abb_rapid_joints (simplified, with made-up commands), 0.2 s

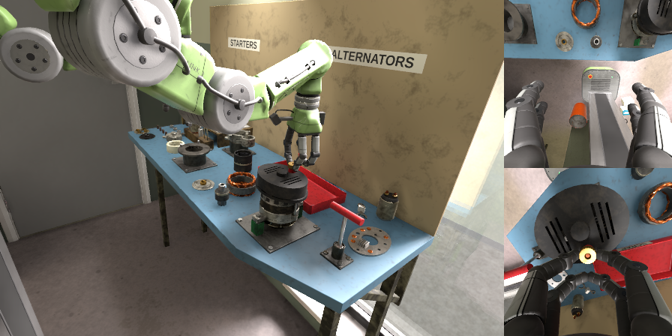R joints -16 24 22 58 133 131 77, 583 -56 188, 0 0 -100, 31 95 0, 20, tips 19 -18 146, 18 18 146, -18 5 142, -18 -7 142. L joints -8 -57 93 81 106 164 -156, 355 159 299, 0 0 -100, 0 -100 0, 126, tips 18 74 147, 18 -74 147, -18 -74 147, -18 74 147. Torso joints 839. Base. Camera 68 -541 500, 54 72 -43, 81 -58 4
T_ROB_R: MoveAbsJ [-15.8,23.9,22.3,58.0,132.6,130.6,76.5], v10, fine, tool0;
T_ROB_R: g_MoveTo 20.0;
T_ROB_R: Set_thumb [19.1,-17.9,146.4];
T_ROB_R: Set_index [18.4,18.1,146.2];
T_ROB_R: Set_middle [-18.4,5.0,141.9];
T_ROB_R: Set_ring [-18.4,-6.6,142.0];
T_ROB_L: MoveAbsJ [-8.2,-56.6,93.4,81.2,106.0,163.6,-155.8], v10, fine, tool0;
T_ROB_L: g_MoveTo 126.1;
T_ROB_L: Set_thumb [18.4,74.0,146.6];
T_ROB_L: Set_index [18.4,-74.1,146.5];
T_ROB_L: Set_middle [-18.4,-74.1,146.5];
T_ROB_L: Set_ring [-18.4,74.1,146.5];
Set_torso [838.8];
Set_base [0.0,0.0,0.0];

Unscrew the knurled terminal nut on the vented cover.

T_ROB_R: MoveAbsJ [-16.7,23.7,24.8,54.6,133.7,129.1,49.0], v80, fine, tool0;
T_ROB_R: g_MoveTo 5.2;
T_ROB_R: Set_thumb [18.8,-2.5,140.3];
T_ROB_R: Set_index [18.4,-3.8,137.2];
T_ROB_R: Set_middle [-18.4,-3.2,137.9];
T_ROB_R: Set_ring [-18.4,1.8,137.8];
Set_base [0.0,0.1,0.0];
